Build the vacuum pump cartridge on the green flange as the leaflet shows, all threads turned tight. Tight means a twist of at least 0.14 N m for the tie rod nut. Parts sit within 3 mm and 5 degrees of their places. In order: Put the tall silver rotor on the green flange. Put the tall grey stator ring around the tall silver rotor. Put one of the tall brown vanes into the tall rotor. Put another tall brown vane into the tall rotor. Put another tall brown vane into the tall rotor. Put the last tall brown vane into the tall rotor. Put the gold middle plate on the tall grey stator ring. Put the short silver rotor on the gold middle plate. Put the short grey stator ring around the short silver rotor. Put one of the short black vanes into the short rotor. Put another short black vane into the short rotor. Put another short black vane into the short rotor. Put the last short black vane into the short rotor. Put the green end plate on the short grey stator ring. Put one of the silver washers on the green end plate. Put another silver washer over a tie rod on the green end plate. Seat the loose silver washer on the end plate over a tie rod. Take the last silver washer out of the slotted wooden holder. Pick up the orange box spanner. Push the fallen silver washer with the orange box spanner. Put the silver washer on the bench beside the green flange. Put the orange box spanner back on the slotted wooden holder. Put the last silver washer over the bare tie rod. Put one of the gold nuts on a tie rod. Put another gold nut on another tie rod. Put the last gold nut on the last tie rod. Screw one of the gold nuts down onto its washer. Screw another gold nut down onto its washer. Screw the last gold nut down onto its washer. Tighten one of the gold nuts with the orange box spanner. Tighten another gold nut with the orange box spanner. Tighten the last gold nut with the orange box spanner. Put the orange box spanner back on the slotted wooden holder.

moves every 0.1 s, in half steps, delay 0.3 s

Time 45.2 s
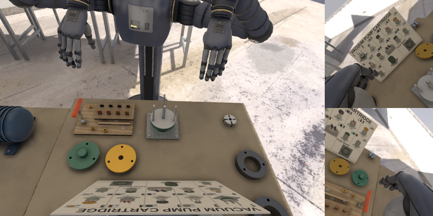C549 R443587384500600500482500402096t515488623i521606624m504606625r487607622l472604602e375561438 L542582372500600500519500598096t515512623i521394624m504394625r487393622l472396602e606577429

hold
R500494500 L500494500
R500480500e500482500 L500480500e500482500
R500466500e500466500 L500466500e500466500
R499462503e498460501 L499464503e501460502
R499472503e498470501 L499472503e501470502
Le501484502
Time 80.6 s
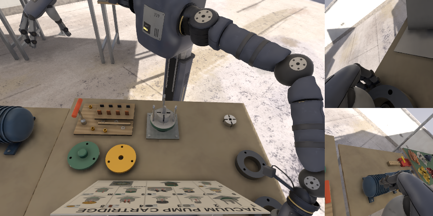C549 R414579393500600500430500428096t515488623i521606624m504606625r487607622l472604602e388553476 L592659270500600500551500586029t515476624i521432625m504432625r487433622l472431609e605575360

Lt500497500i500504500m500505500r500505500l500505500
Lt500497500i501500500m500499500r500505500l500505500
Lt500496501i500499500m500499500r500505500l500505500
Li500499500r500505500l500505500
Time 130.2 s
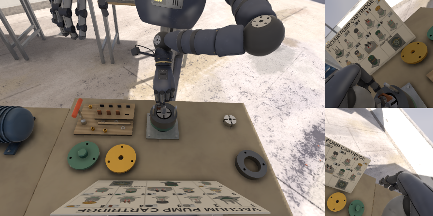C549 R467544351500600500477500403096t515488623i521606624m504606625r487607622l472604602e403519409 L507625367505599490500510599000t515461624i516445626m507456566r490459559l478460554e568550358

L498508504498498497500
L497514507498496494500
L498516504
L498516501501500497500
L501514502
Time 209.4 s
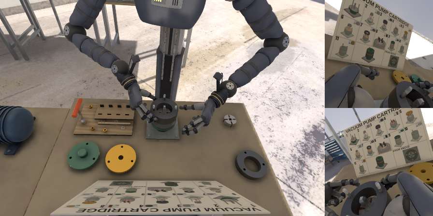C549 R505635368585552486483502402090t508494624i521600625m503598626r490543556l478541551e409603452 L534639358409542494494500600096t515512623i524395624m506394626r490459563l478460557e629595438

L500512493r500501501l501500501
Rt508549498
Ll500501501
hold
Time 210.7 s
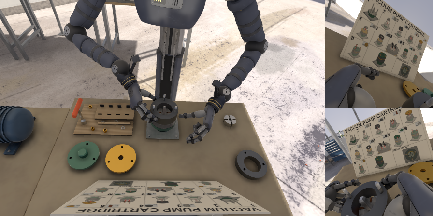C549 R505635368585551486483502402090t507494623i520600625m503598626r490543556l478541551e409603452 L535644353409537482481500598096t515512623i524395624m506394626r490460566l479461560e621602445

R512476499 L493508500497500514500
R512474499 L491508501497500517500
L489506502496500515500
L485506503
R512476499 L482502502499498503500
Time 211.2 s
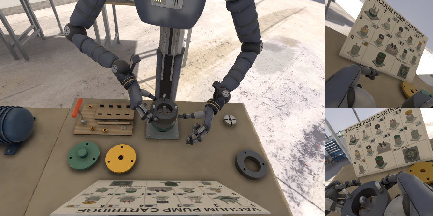C549 R505635368585552486482502402089t506494623i520600625m503598626r490543556l478541551e409603452 L533645353406528482481500598096t515512623i524395624m506394626r490460566l479461560e613608450

L484498501
L484498501
L487500502
L492500503
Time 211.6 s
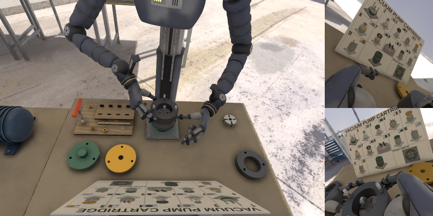C549 R505634368585552486482502402089t506495623i520600625m503598626r490543556l478541551e409603452 L529646353405525481480500598096t515512623i524395624m506394626r490460566l479461560e607611452

L497498502
L496498501
L496500501
L497500502
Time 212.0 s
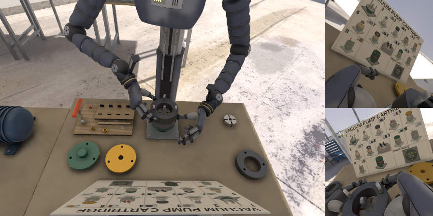C549 R505634368585551486482502402089t506495623i520600625m503598626r490543556l478541551e409603452 L526645353405525481480500598096t515512623i524395624m506394626r490460566l479461560e606611451

hold
L499498503
hold
hold
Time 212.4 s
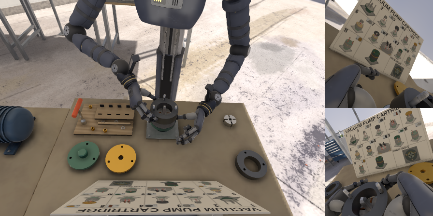C549 R505634368585552486482502402089t506495623i520600625m503598626r490543556l478541551e409603452 L525646353405525481480500598096t515512623i524395624m506394626r490460566l479461560e606611451

hold
Lt501501500e507498493
hold
Le511496488
hold
L501498502500500500500e509494489
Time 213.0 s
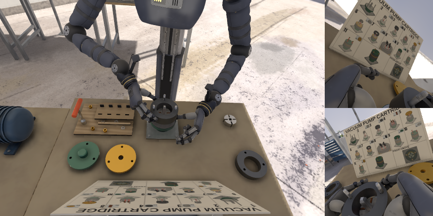C549 R505634368585552486482502402089t506495623i520600625m503598626r490543556l478541551e408603452 L525645353405524481480500598096t515512623i524395624m506394626r490460566l479461560e607611450

L501498502e511494488
Le508496490
L501500502
Lt502500500e507498493
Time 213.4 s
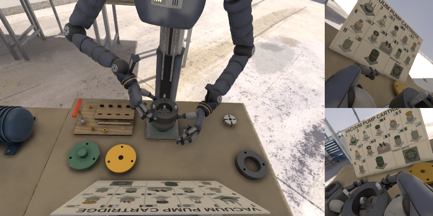C549 R505634368585552486482502402089t506495623i520600625m503598626r490543556l478541551e408602452 L525645353405525482481500598096t514512623i524395624m506394626r490460566l479461560e610609447

Le509496489
hold
Le508496490
hold
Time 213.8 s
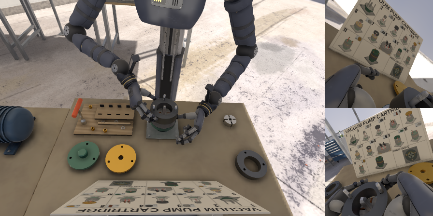C549 R505634368585552486482502402089t506495623i520600625m503598626r490543556l478541551e408603452 L525646353405525482481500598096t515512623i524395624m506394626r490460566l479461560e612609445

Le509494489
Le512492485
Le512492485
L509498503
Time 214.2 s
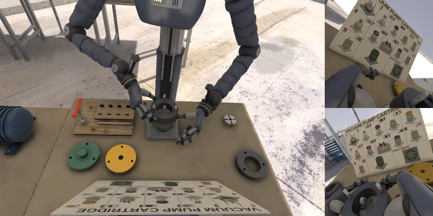C549 R505634368585552486482502402089t506495623i520600625m503598626r490543556l478541551e408603452 L525645353405525482481500598096t515512623i524395624m506394626r490460566l479461560e615607442

L521498503
L533500502t500499500
L540500502t499500500
R512480499 L540498502t499500500
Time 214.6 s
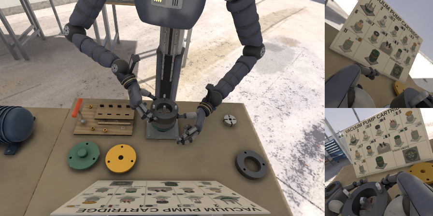C549 R505634368585551486483502402089t506495623i520600625m503598626r490543556l478541551e408603452 L527645353405525481481500598096t516513623i524395624m506394626r490460566l479461560e618605440

R512482499 L538496503
R512486499 L533488502501504494500
R512488499 L530478501501510487500
R513492498 L533468499502514482500
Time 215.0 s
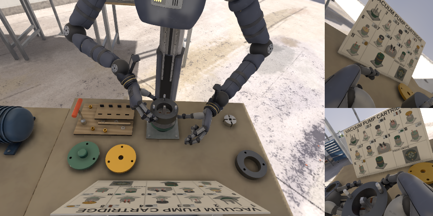C549 R505634368585551486483502402089t506495623i520600625m503598626r490543556l478541551e408603452 L536645353405525482481500598096t515512623i524395624m506394626r490460566l479461560e625600438

R513496498 L539460497503516476500
R512500499 L539454497503518472500
R509502499496496498500 L541452496501520470500
R509504499 L539450493501520470500
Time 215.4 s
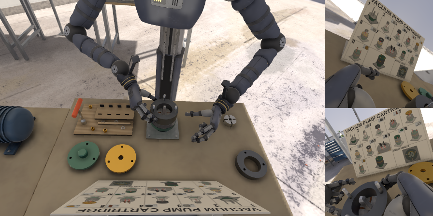C549 R505636368585551486483502401089t507495624i520600625m503597626r490543556l478541551e409603452 L542639353408538491490500599096t515512623i524395624m506394626r490460566l479461560e634589434

R512504499 L538448491499520470500
R512504499t506548497 L535448491497520471500
R512504499 L533448492497520471500
R512504499 L537448490496520469500
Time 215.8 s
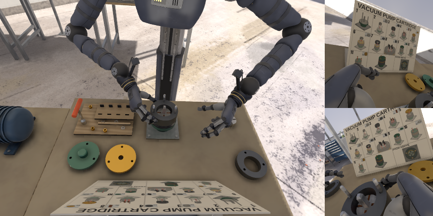C549 R505638368585551486483501401089t508494624i521600625m504597625r490543556l478541551e409604453 L551629353419559504505500600096t515512623i524395624m506394626r490460566l479461560e644568424

R512502499 L538448489496520469500
R511500498t505548497m502478498 L534448494494520470500
R511498498 L533448495493520471500
R512498499 L533448492491520472500
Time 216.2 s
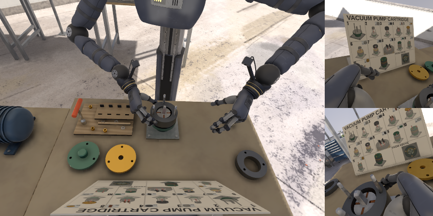C549 R505641368585551486483501401089t508495624i521600625m504597625r490543556l478541551e410604453 L560617350439578514522500598096t515512623i524395624m506394626r490460566l479461560e647545416

R512496499 L533448492491522472500
R509494499 L532448493489522473500
Rt503548497i501475502 L532448493488520472500
L534450494486520473500
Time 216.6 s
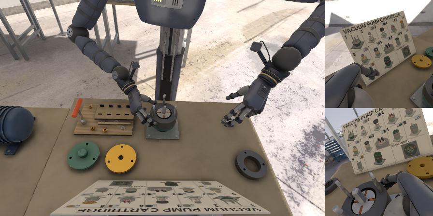C549 R505642368585551487484502401089t509495624i521600625m504597626r490543556l478541551e411605453 L568606349460590516537500593096t515512623i524395624m506394626r490460566l479461560e648534417

L534452494485520474500
Rt501548497i502475502 L533452495485518474500
L531454496486518476500
L528460495487516480500
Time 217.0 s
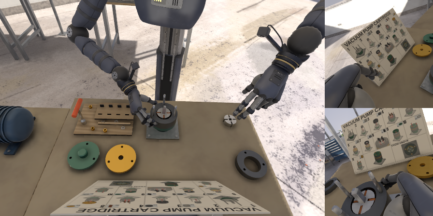C549 R505642368585551487484502401089t509495624i521600625m504597626r490543556l478541551e411604453 L576595347482598510550501586096t515512623i524395624m506394626r490460566l479461560e648525420

R512492499 L524468496489514483500
L518476498492510488500
L515482497494506492500e496478508
L509490499497504495500e498486504
